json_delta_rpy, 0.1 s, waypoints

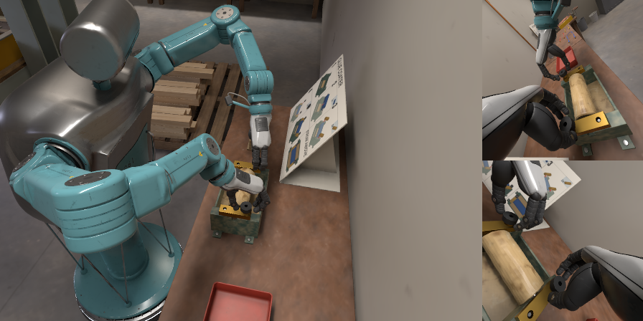R 506 -91 116, 0 0 -100, 97 24 0, 34, tips 15 22 124, 24 71 125, 6 71 125. L 505 82 117, -1 0 -100, -36 93 0, 34, tips 16 -22 124, 24 -71 126, 7 -72 125. Base. Camera 581 -613 767, -13 72 -68, 98 19 2

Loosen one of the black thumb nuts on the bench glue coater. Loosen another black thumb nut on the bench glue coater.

{"right": {"position": {"x": 0.1, "y": 0.0, "z": -0.6}, "rotation": {"roll": 0.1, "pitch": 0.3, "yaw": -21.8}, "thumb": {"thumb_x": 0.0, "thumb_y": -0.6, "thumb_z": 0.0}, "index": {"index_x": 0.0, "index_y": -0.9, "index_z": 0.0}, "middle": {"middle_x": 0.1, "middle_y": 0.3, "middle_z": 0.0}}, "left": {"position": {"x": 0.6, "y": -0.2, "z": -1.1}, "rotation": {"roll": 0.0, "pitch": -0.2, "yaw": -21.8}, "thumb": {"thumb_x": -0.2, "thumb_y": 0.2, "thumb_z": 0.0}, "index": {"index_x": 0.0, "index_y": 0.1, "index_z": 0.0}, "middle": {"middle_x": 0.0, "middle_y": -0.1, "middle_z": 0.0}}, "base": {"forward": -0.5, "left": 0.3, "turn_left": 0.0}}
